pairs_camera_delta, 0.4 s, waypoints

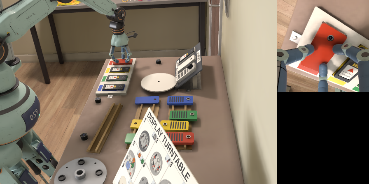R -86 -176 1751, 10 84 54, -13 54 -83, 40, tips 0 -27 145, 24 15 145, -25 15 145. Base. Camera 803, -10 -84 -53

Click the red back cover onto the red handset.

position x=+0 y=+3 z=+2 rotation rx=-0.4 ry=-0.9 rz=+0.4 grip=+14 thumb thumb_x=+0 thumb_y=-10 thumb_z=+1 index index_x=+7 index_y=+3 index_z=+1 middle middle_x=-7 middle_y=+3 middle_z=+1 | base forward=+0 left=+1 turn_left=+0.0
